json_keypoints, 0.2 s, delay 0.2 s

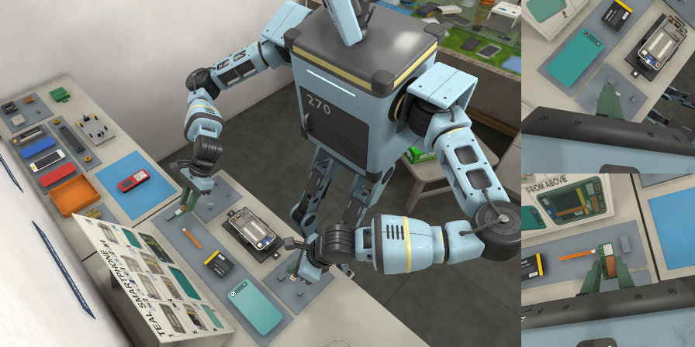R 550 -183 921, 57 0 -82, 0 -100 0, 26. L 478 214 954, 25 -43 -87, -88 -48 -1, 0. Base. Camera 810 514 1845, -42 -51 -75, -74 67 -4
{"right": {"points": [481.8, -182.7, 1019.9, 549.6, -159.4, 921.0, 549.7, -205.7, 921.0]}, "left": {"points": [447.8, 265.8, 1058.4, 468.9, 209.0, 954.3, 486.5, 218.5, 954.6]}, "base": [0.0, 0.0, 0.000]}

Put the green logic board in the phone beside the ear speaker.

{"right": {"points": [420.3, -105.6, 1017.9, 488.3, -84.2, 919.0, 488.1, -127.6, 919.0]}, "left": {"points": [447.7, 265.8, 1058.5, 468.8, 209.0, 954.4, 486.4, 218.6, 954.7]}, "base": [-0.1, 0.0, 0.000]}
